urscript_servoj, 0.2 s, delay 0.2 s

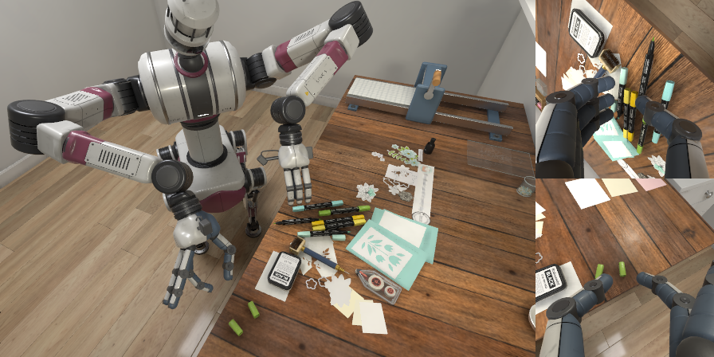R joints 147 26 64 92 64 49 -32, 850 -88 132, 73 13 -67, 32 -93 17, 28, tips 0 -24 145, 23 101 131, 0 22 146, -23 101 131. L joints 169 39 47 122 -99 -51 70, 677 174 105, 52 -7 -85, -83 21 -52, 25, tips 0 22 145, 23 -21 146, 0 -20 146, -23 -21 146. Torso joints 32. Camera 1162 -71 714, -67 22 -71, 34 94 -3
servoj([2.5698, 0.4565, 1.1248, 1.6040, 1.1143, 0.8621, -0.5548]) # right
rq_move(197) # right
set_thumb([0.000, -0.024, 0.145]) # right
set_index([0.023, 0.101, 0.131]) # right
set_middle([0.000, 0.022, 0.146]) # right
set_ring([-0.023, 0.101, 0.131]) # right
servoj([2.9556, 0.6858, 0.8167, 2.1368, -1.7297, -0.8982, 1.2173]) # left
rq_move(205) # left
set_thumb([0.000, 0.022, 0.145]) # left
set_index([0.023, -0.021, 0.146]) # left
set_middle([0.000, -0.020, 0.146]) # left
set_ring([-0.023, -0.021, 0.146]) # left
set_torso([0.032])

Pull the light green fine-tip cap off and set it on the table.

servoj([2.5652, 0.4544, 1.1242, 1.6001, 1.1132, 0.8599, -0.5553]) # right
set_index([0.023, 0.102, 0.129]) # right
set_ring([-0.023, 0.102, 0.129]) # right
servoj([2.8359, 0.8492, 0.9708, 2.3361, -2.1738, -1.0591, 1.4591]) # left
rq_move(204) # left
set_thumb([0.000, 0.023, 0.145]) # left
set_index([0.023, -0.020, 0.146]) # left
set_middle([0.000, -0.020, 0.147]) # left
set_ring([-0.023, -0.021, 0.147]) # left
